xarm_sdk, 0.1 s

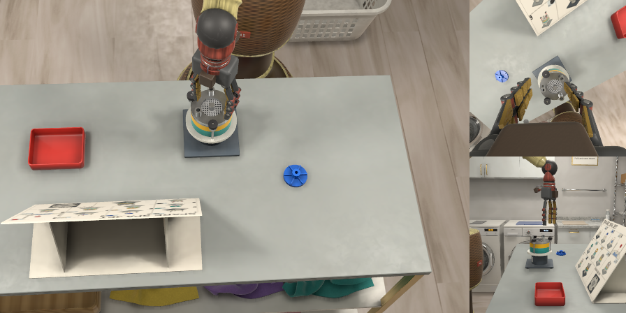R 625 -21 245, -1 0 -100, -31 -95 1, 75. Base. Camera 1419 79 1522, -46 -2 -89, -14 99 5
arm.set_servo_cartesian([624.7, -20.9, 245.5, 179.6, 0.4, -18.0])
arm.set_gripper_position(480)
base.move(0.0, 0.0, 0.0)

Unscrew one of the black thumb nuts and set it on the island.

arm.set_servo_cartesian([633.0, -16.4, 229.7, 180.0, 0.3, -22.5])
arm.set_gripper_position(223)
base.move(0.1, 0.0, 0.0)
